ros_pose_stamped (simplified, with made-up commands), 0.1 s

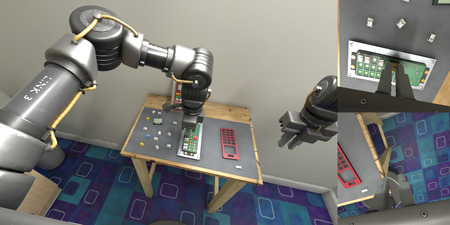R 447 -318 111, 0 0 -100, -13 -99 0, 18. L 495 -4 47, 0 0 -100, 100 -6 0, 9. Base. Camera 129 13 541, 67 11 -73, 17 -99 0
right_pose: {position: {x: 0.4470, y: -0.3180, z: 0.1106}, orientation: {x: -0.998, y: 0.065, z: 0.002, w: 0.001}}
right_gripper: {position: 0.0181}
left_pose: {position: {x: 0.4947, y: -0.0037, z: 0.0467}, orientation: {x: 0.728, y: 0.685, z: 0.000, w: 0.000}}
left_gripper: {position: 0.0086}
base: {forward: 0.0000, left: 0.0000, turn_left: 0.000}

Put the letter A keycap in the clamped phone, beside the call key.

right_pose: {position: {x: 0.4468, y: -0.3181, z: 0.1107}, orientation: {x: -0.998, y: 0.065, z: 0.002, w: 0.001}}
left_pose: {position: {x: 0.4948, y: -0.0038, z: 0.0415}, orientation: {x: 0.728, y: 0.685, z: 0.000, w: 0.000}}
left_gripper: {position: 0.0082}
base: {forward: 0.0002, left: 0.0000, turn_left: 0.000}
